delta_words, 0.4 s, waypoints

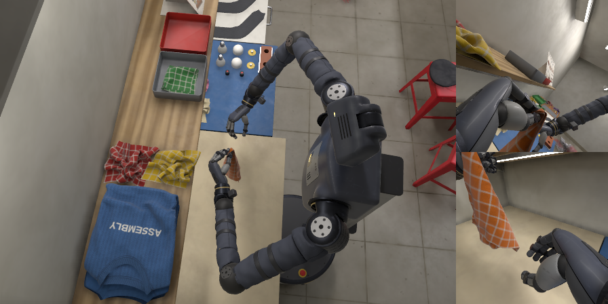R 75 1587 766, 11 73 -67, -94 -14 -31, 27, tips 15 26 124, 21 68 125, 4 68 125, -12 69 122, -28 70 109. L 20 1394 599, 48 10 87, 82 31 -49, 0, tips 13 -37 126, 19 -50 125, 5 -48 125, -13 -47 122, -27 -49 109. Base. Camera 1784, 1 92 39, 100 -1 0

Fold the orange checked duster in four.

R right 0 open 1t500500499i500501500m500500500r500500500l500500500 L right 0t504473489i500514494m500505497r500499500l500500500 B500500500
